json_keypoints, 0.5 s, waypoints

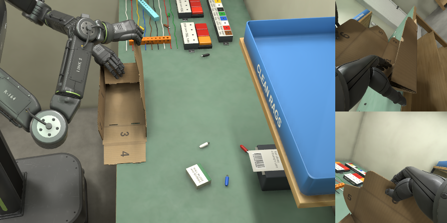R 535 -66 1126, 40 40 -82, 89 5 46, 0, tips 14 34 103, 17 44 105, 3 41 102, -10 38 101, -23 42 92. L 442 22 914, 36 -12 -92, -48 82 -30, 81, tips 13 11 103, 18 -84 106, 3 -90 105, -11 -90 102, -23 -87 86. Base. Camera 454 -1079 1835, 13 68 -72, 98 -18 0
{"right": {"points": [486.6, -114.8, 1224.3, 525.9, -66.8, 1121.1, 543.6, -65.8, 1130.3], "thumb": [13.6, 33.9, 103.0], "index": [17.3, 44.4, 104.7], "middle": [3.4, 41.2, 102.3], "ring": [-10.2, 38.2, 101.1], "little": [-22.8, 41.7, 91.8]}, "left": {"points": [398.6, 36.6, 1025.1, 418.0, 63.4, 899.2, 466.7, -19.3, 929.3], "thumb": [12.9, 10.6, 103.1], "index": [18.3, -83.8, 105.7], "middle": [3.4, -89.6, 105.2], "ring": [-10.5, -90.4, 102.0], "little": [-23.2, -86.9, 86.3]}, "base": [0.0, 0.0, 0.000]}

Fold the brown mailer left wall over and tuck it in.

{"right": {"points": [489.0, -113.3, 1220.5, 527.9, -66.0, 1116.8, 545.7, -65.0, 1125.9], "thumb": [11.8, 60.6, 88.7], "index": [15.8, 25.3, 94.3], "middle": [5.2, 25.3, 90.3], "ring": [-8.8, 32.5, 97.6], "little": [-23.1, 43.1, 91.8]}, "left": {"points": [463.1, 58.6, 1020.1, 505.2, 80.0, 898.8, 500.8, -17.9, 921.8], "thumb": [12.8, 9.4, 103.1], "index": [17.9, -81.6, 106.2], "middle": [3.4, -89.4, 105.2], "ring": [-10.6, -90.2, 102.0], "little": [-23.5, -88.0, 85.2]}, "base": [0.0, 0.1, 0.000]}
